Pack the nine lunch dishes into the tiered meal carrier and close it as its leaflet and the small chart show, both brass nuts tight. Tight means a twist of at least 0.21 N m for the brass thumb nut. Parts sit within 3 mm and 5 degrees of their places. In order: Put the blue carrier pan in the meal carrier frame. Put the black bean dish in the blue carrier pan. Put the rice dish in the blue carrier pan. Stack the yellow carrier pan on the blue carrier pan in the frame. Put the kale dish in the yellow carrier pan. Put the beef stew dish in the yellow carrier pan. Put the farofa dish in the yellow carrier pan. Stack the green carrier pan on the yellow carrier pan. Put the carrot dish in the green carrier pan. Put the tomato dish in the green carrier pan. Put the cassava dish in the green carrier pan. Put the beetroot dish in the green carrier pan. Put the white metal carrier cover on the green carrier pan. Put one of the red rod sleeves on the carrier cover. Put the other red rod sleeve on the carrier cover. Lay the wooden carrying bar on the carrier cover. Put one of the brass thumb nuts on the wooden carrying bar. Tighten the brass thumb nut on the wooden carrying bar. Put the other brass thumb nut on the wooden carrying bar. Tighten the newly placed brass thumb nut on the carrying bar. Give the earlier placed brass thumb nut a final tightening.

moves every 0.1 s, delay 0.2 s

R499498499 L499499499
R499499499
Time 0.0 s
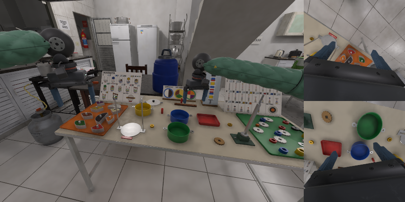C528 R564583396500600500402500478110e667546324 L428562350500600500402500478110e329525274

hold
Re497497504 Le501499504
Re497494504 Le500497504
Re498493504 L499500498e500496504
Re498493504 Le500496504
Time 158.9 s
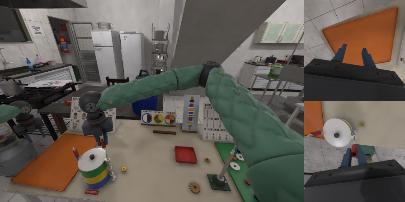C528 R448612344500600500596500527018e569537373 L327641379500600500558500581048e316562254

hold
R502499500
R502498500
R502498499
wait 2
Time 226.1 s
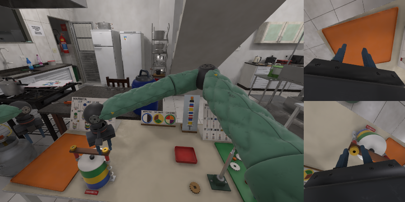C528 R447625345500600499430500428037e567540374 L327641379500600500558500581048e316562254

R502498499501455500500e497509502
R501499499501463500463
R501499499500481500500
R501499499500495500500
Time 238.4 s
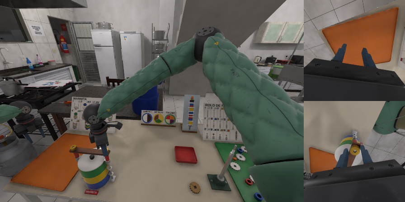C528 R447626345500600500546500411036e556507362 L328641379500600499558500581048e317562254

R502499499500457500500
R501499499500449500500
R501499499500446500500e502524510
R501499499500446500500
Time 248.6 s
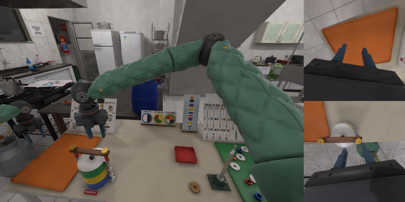C528 R441602346501600500596500528045e561514366 L327641379500600499558500581048e316562254

R488497500500455500500
R488498500500454500500
R487498500500454501500
R487499500500455501500e485520505
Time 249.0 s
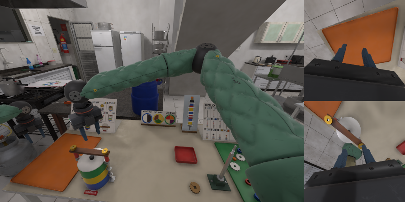C528 R435602346501600500554500584045e556523369 L328642379500600500558500581048e316562254

R488499500500454500500e483518504
R488500500500454500500e483519504
R488501501500455501500
R488502500500454501500
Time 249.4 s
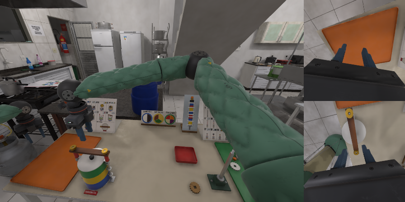C528 R429602346500600499496501600045e552527370 L328641379500600499558500581048e317562254

R487502501501454500500
R487503500501454500500
R487504500500454500500e482517501
R488504500500454500500
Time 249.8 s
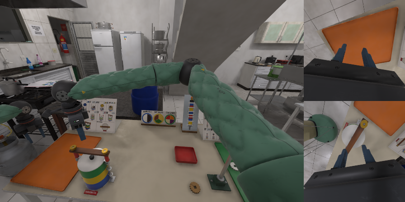C528 R423603347500600500433500574045e547534371 L328641379500600500558500581048e317562254

R488505500500455501500
R488506501500455501500
R488507501500453500500
R488506500500455500500
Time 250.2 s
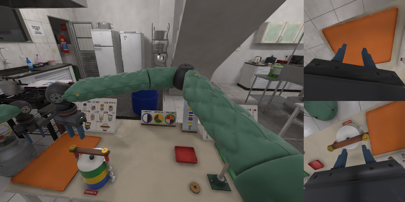C528 R416606348500600500400500504045e540542372 L328641379500600500558500581048e317562254

R487506500500455500500e481513498
R487506500500454501500
R489506501500455501500
R492510500501457500500
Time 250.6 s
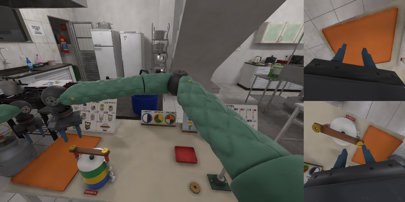C528 R410609348500600499422500438045e534547371 L328641379500600500558500581048e317562254

R494513499501458500500
R497511499500467500500
R500509499500477501500
R501506499500486501500
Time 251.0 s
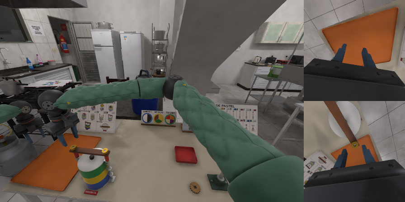C528 R406614349500600500474500403045e531553371 L328641379500600500558500581048e317562254

R502502499500493500500
hold
hold
hold
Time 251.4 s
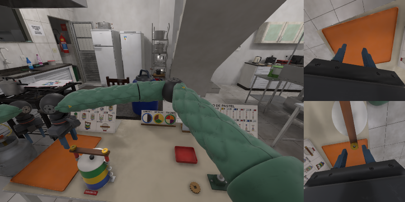C528 R406617349500600500493500400045e531555371 L328641379500600500558500581048e317562254

R501504500
R501510500
R501515499
R501516499
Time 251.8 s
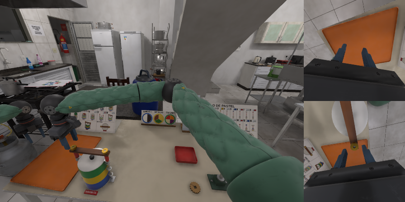C528 R406619349500600500493500400045e531555371 L328641379500600500558500581048e317562254

R501512499
R502505499500500500460
R502501499500500500460
R501499499501500500460
